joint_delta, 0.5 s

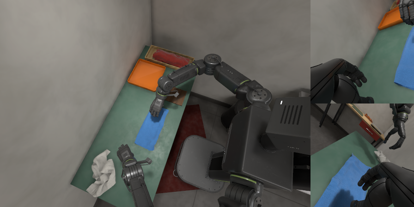R joints 69 43 -77 97 101 -57 -41, 487 -90 890, 1 8 -100, 9 99 8, 29, tips 13 19 105, 18 60 105, 3 60 105, -11 61 102, -23 62 92. L joints 124 50 -142 106 91 -20 20, 545 189 949, 8 -5 -100, -82 57 -9, 29, tips 12 -19 105, 18 -60 106, 4 -60 105, -10 -61 102, -23 -62 92. Torso joints 676. Base. Camera 383 213 1783, 15 -36 -92, -93 -36 -1

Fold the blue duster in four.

R505422475450461492516504t500498500i500502500m500502500r500502500l500503500 L500500500500501500499500t500500500i500500500m500500501r500500500l500500500 B500500500
